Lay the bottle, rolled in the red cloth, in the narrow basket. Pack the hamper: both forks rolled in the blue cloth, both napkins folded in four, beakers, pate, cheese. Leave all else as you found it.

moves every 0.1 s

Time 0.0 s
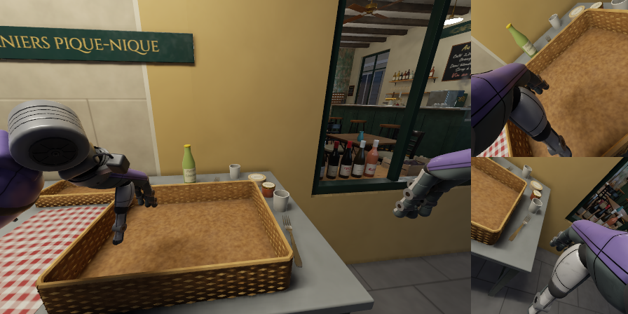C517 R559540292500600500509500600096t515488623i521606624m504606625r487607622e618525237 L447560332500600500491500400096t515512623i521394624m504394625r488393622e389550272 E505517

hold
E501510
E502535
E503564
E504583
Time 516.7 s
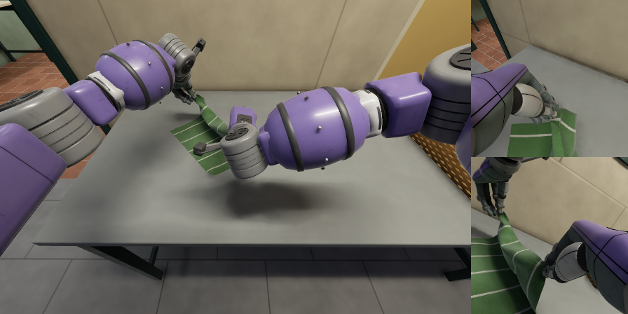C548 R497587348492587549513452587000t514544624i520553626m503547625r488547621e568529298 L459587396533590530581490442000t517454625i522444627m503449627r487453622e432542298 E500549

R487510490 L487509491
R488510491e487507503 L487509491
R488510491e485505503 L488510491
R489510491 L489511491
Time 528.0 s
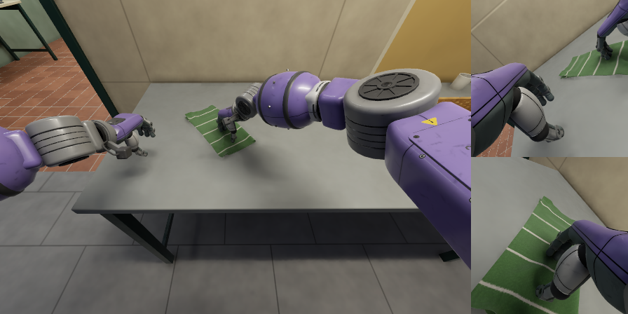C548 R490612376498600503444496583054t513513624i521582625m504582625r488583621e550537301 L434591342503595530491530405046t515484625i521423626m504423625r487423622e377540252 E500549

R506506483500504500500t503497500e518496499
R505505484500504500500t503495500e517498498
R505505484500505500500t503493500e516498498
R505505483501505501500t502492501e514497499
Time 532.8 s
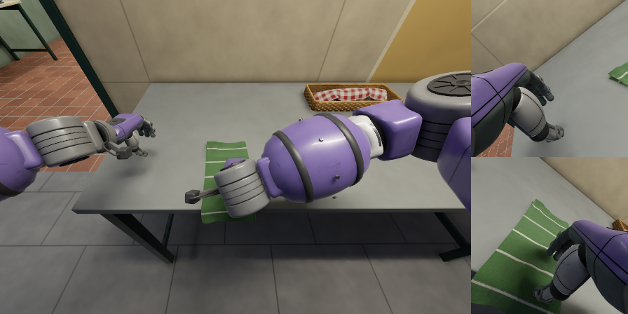C548 R496606313500600505500495600057t515511624i521582625m504582625r488583621e568537298 L434591342502595530491530405046t515484625i521423626m504423625r487423622e377540252 E500549

hold
B498500500
B489501500
B475503500
B460506500
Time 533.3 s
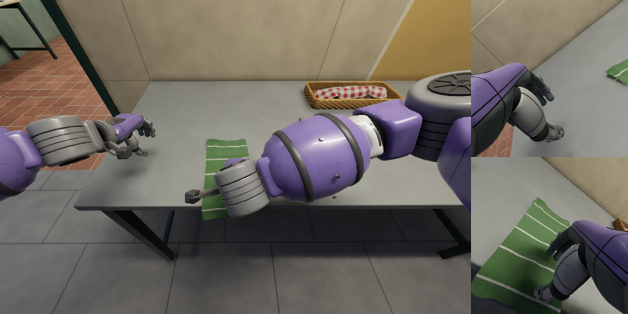C549 R496606313500600504500496600056t515511624i521582625m504582625r488583621e567536295 L434592341502596529491529405046t515484625i521423626m504423625r487423622e377540248 E500549

B449507500
B443508500
B445507500
B454506500
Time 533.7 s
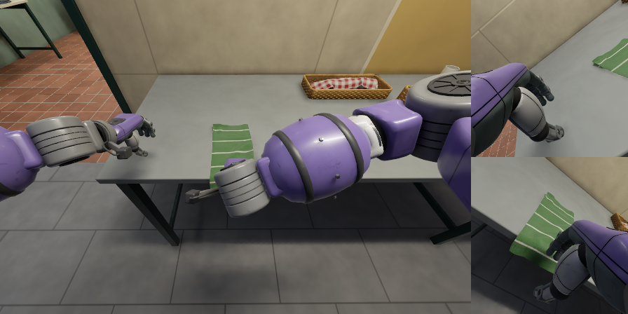C548 R496606314500600505500495600056t515511624i521582625m504582625r488583621e568537299 L434591342503595530491530405045t515484625i521423626m504423625r487423622e378540252 E500549

B467504500
B481503500
hold
hold
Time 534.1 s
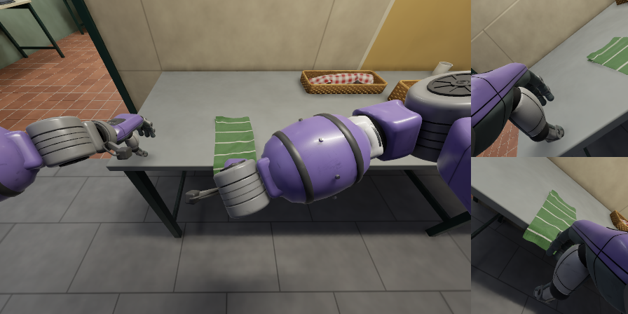C548 R496606314500600505500495600056t515511624i521582625m504582625r488583621e568537299 L434591342503595530491530405046t515484625i521423626m504423625r487423622e377540252 E500549

R500501502
hold
hold
hold
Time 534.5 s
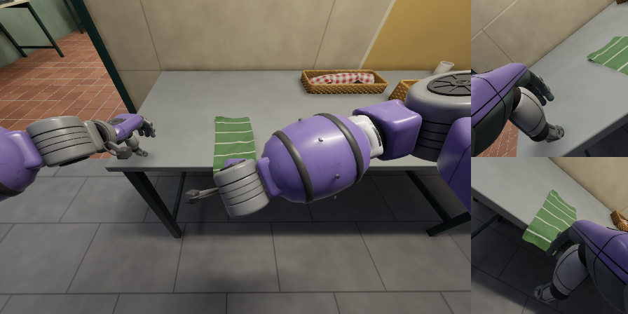C548 R496606313500600505500495600056t515511624i521582625m504582625r488583621e568537298 L434591342502595530491530405045t515484625i521423626m504423625r487423622e377540252 E500549

hold
R503501501504499501500t500502500i500497500m500497500r500497500 L508503495503501499500
R505502502509498502500t500505500i500495500m500495500r500495500 L515505490507502498500
R506504503511497502500 L518506489508502498500
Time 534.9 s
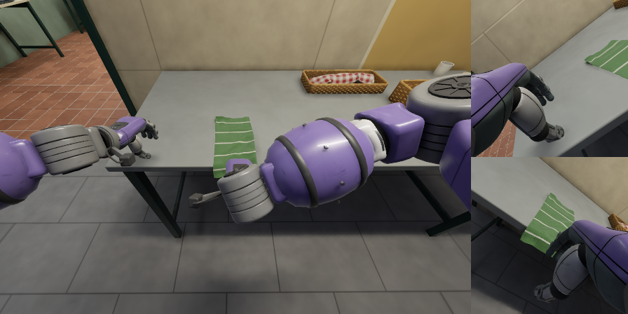C548 R497606314499599511498489599052t515513624i521580625m504580625r488580621e569538297 L438592340504594534490534407046t515484625i521423626m504423625r487423622e377542251 E500549

R506504503511497503500i500498500m500499500 L519506489508502498500
R507504503511497503500t500508499i500496499m500498499 L519507489508502497500
R506504503511497502500t500501500i500499500m500499500e505504498 L518507489508502497500
R506504503511497502500 L519508489508502498500
